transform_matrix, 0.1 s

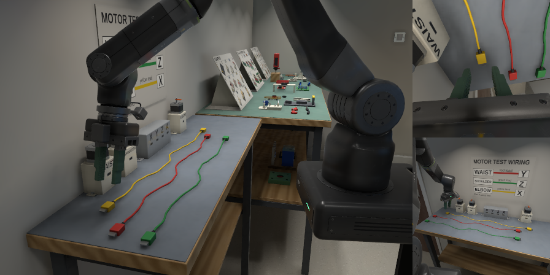R 612 111 74, 8 25 -96, -95 33 0, 35. Camera 332 744 362, 10 -95 -29, -99 -10 -1
matrix: -0.316 -0.945 0.084 0.612 -0.912 0.327 0.249 0.111 -0.263 0.002 -0.965 0.074; gripper: 0.035

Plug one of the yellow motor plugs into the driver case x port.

matrix: -0.252 -0.966 0.065 0.612 -0.932 0.260 0.254 0.112 -0.262 0.003 -0.965 0.043
